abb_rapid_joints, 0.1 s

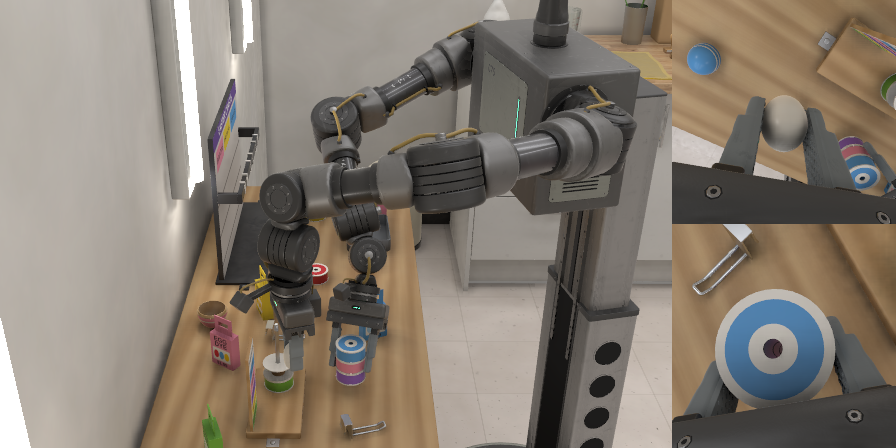R joints 73 -8 -116 81 -31 -27 -73, 472 172 69, 27 49 -83, 88 -48 0, 58. L joints 102 33 -118 75 -72 15 136, 607 348 237, 0 0 -100, 8 -100 0, 30. Torso joints 896. Camera 769 1470 1089, -18 -86 -47, -98 21 -1
T_ROB_R: MoveAbsJ [73.0,-7.8,-115.7,81.0,-31.3,-26.6,-73.3], vmax, fine, tool0;
T_ROB_R: g_MoveTo 57.6;
T_ROB_L: MoveAbsJ [101.5,33.1,-117.7,75.3,-71.9,14.6,136.5], vmax, fine, tool0;
T_ROB_L: g_MoveTo 29.7;
Set_torso [896.1];

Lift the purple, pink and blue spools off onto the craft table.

T_ROB_R: MoveAbsJ [70.2,-8.3,-117.6,77.4,-27.9,-26.0,-76.3], vmax, fine, tool0;
T_ROB_R: g_MoveTo 47.7;
T_ROB_L: g_MoveTo 18.3;
